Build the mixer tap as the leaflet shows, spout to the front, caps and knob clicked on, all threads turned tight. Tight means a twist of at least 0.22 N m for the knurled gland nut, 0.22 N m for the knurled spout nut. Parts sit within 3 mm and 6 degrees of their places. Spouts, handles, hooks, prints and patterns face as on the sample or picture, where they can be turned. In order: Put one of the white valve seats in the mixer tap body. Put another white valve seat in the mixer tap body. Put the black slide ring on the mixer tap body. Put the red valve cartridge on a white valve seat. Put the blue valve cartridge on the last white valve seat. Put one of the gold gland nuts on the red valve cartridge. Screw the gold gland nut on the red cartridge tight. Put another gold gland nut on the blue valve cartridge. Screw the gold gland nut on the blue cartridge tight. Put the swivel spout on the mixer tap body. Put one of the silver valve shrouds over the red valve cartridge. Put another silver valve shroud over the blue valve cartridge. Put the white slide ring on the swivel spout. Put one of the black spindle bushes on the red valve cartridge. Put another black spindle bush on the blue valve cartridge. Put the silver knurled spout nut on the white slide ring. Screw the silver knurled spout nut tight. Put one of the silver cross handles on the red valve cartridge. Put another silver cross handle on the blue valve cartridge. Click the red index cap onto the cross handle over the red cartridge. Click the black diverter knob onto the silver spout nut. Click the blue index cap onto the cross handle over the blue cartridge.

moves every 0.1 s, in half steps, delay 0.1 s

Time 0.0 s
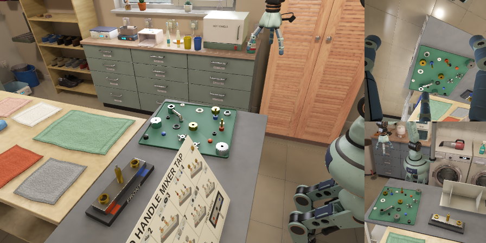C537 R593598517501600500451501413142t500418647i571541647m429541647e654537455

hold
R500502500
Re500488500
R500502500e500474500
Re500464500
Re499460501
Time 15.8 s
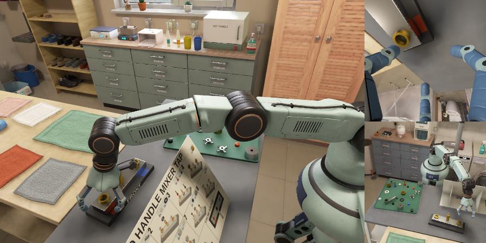C537 R433660361474597497517501401089t500447647i546526647m454526647e535595373

R496522496503488506500
hold
R497500500500500500500
hold
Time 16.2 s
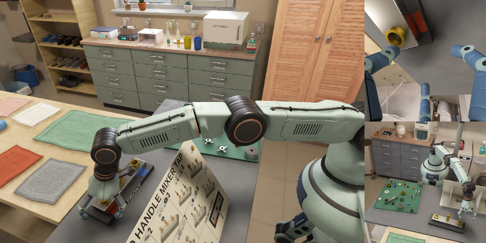C537 R432662361472596497522503402089t500447647i546526647m454526647e535596373

R500500500
hold
hold
R496512507
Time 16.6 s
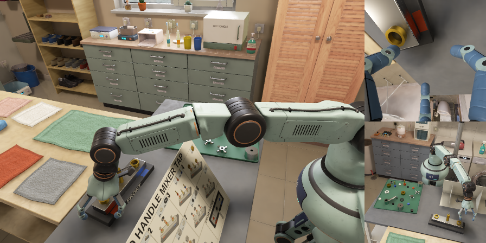C537 R432662361472596497522503402089t500447647i546526647m454526647e535596373

R494522513500500503500
R492530515
R494528513500500503500
R496526507
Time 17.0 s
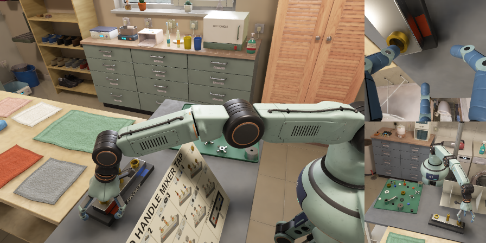C537 R430668363471596497522503403089t500447647i546526647m454526647e534599374

R499518501
R503510500500502500500
R506502500500502497500
R510496501500502494500
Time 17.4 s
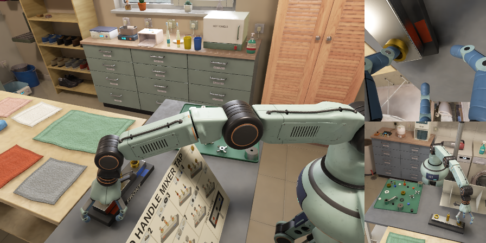C537 R431670364471596497521503402089t500447647i546526647m454526647e534599374

R516500503500504492500
R521500503499506489500
R530500506501506487500
R538500505501508484500t500498500
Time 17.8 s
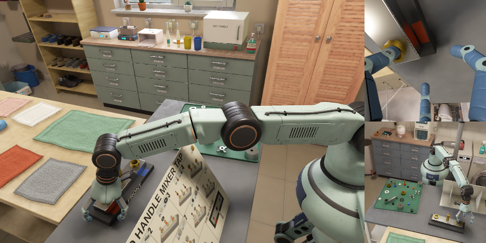C537 R432670363476597497521502402089t500448647i546526647m454526647e534600374

R544500505501512484500
R543500506502514483500
R544500508502514483500t500496500
R541500508502516483500t500494500
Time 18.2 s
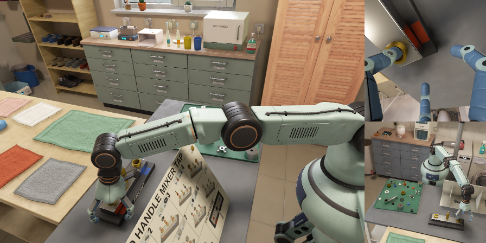C537 R439670363486599498519501402087t500452647i546526647m454526647e534599374

R543500509502516483500t500492500
R541500508502516483500t500490500
R543500509501516484500t500489500
R542500511502514489500t500488500
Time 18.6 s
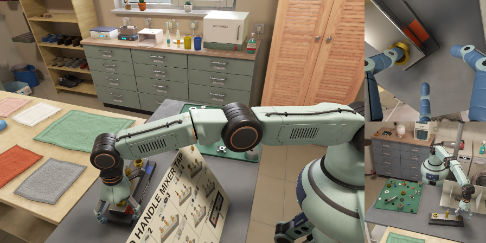C537 R446670362496600499515499401086t500453647i546526647m454526647e535599373

R544500511502516491500t500486500
R544500511t500485499
R544500511501514496500t500484499
R542500511501514496500t500483499
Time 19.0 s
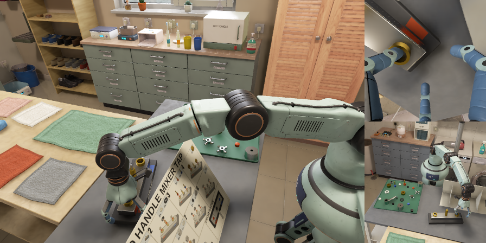C537 R452670362499600499511499401086t500452646i546526647m454526647e537587374

R540500512501514496500t500483499
R533500511501514499500t500482499
R527500511501514499500t500482499
Rt500482499
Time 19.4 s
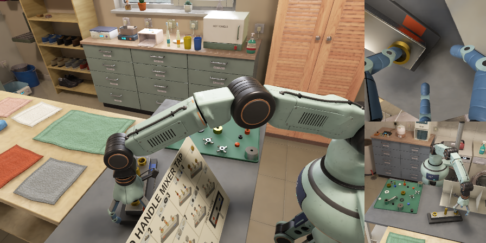C537 R456670362498600499508499400088t500450646i546526647m454526647e539581374

Rt500482499
Rt500482499
hold
hold
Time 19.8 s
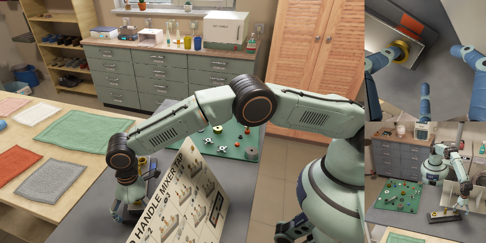C537 R457670362499600499506499400089t500447646i546526647m454526647e539580374

R500496506t500483499
R492490500
R490478502t500485498
R495468506
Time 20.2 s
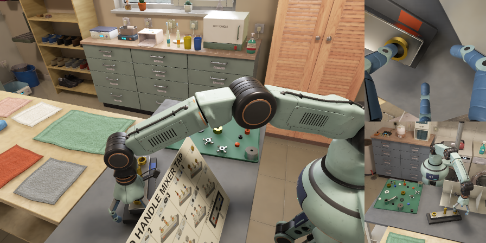C537 R456669362500600499504499400093t500442647i546526647m454526647e539582374

R497468506t500493499
R500474500t500510501
R500484497t500514502
Rt500512501
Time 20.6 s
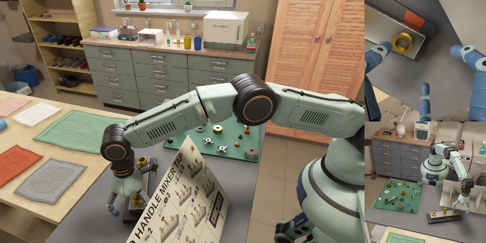C537 R456662363500600500503500400096t500438646i546526647m454526647e539580374

hold
hold
R500476500t500508500i490494496m510494496
R500448500t500509500
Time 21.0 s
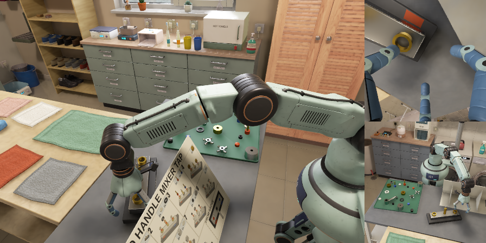C537 R456660363500600500503500400086t500448647i544525646m456525646e540579374

R500414500t500510498i489494494m511494494
R500394500t500511492i487493489m513493489
R503384500t500511488i489494490m511494490
R511388502501502499500t500511489i491495493m510494493
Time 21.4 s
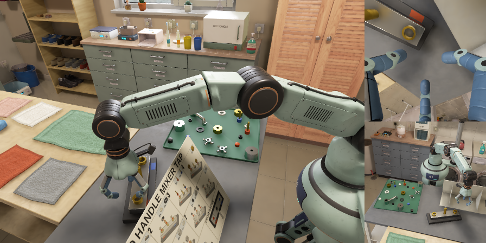C537 R456642363499600500503500400055t500461642i529517637m471517637e542575374

R531400507501504499500t500509493i492495497m508495497
R553414513499506499500t500506497i495497499m505497499
R579426520499508499500t500504499i496498500m504498500
R598438526500508500500t500505500
